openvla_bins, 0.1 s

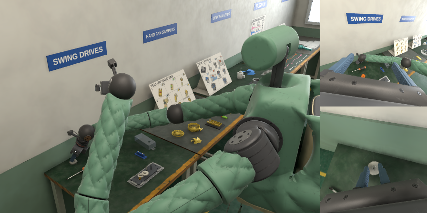R -490 293 1641, -48 74 48, 19 -44 88, 26. L -180 -71 1113, -29 -4 96, 96 -4 29, 110. Base. Camera 1022, 0 -90 -45

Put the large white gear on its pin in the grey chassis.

127 131 129 128 128 128 60 128 128 128 128 128 128 255 128 128 128
